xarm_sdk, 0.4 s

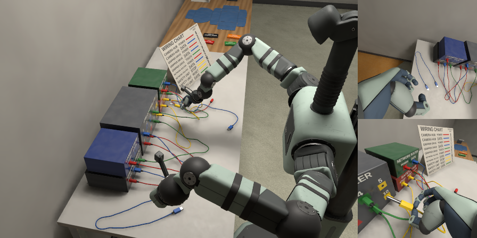R 593 -326 925, 58 27 -77, 12 -96 -24, 0, tips 13 30 91, 18 43 92, 6 37 53, -8 36 47. L 478 316 1151, -11 -84 -53, -64 -35 69, 15, tips 14 -20 90, 14 -58 92, 5 -36 63, -8 -34 55. Base. Camera 314 839 1867, 18 -74 -65, -97 -23 -1
right.set_servo_cartesian([592.9, -326.2, 924.9, -162.6, -36.2, -3.3])
right.set_gripper_position(0)
right.move_thumb(12.9, 29.7, 91.2)
right.move_index(18.4, 43.1, 91.7)
right.move_middle(5.5, 37.4, 53.0)
right.move_ring(-8.4, 35.9, 47.0)
left.set_servo_cartesian([477.6, 316.0, 1151.2, 127.4, -30.0, -28.2])
left.set_gripper_position(155)
left.move_thumb(13.7, -20.0, 90.2)
left.move_index(14.2, -58.1, 91.9)
left.move_middle(5.5, -36.4, 62.5)
left.move_ring(-8.2, -34.0, 55.3)
base.move(0.0, 0.0, 0.0)

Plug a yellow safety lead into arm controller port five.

right.set_servo_cartesian([632.6, -332.3, 906.3, -162.5, -35.9, -8.9])
right.move_thumb(15.1, 35.7, 88.2)
right.move_index(17.3, 38.2, 88.8)
right.move_ring(-8.4, 35.5, 47.6)
left.set_servo_cartesian([477.6, 316.1, 1151.2, 127.4, -30.1, -28.3])
left.set_gripper_position(149)
left.move_thumb(13.8, -19.9, 90.2)
left.move_middle(5.5, -36.5, 62.7)
left.move_ring(-9.0, -34.0, 55.4)
base.move(0.1, 0.0, 0.0)
